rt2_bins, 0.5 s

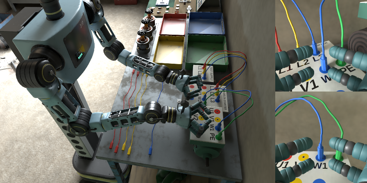R 660 -181 224, 100 4 -8, 4 -100 0, 21, tips 19 -18 109, 19 18 109, -19 19 109, -19 -18 109. L 639 60 110, 93 -35 -10, -36 -93 -11, 20, tips 19 18 109, 19 -18 109, -19 -18 109, -19 18 109. Base. Camera 539 -645 894, -20 63 -75, 97 20 -9

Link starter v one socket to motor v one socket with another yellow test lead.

0 79 123 121 96 183 159 208 128 128 128 128 128 128 128 128 128 128 128 128 89 149 128 170 170 118 209 128 128 128 128 128 128 128 128 128 128 128 128 128 128 128
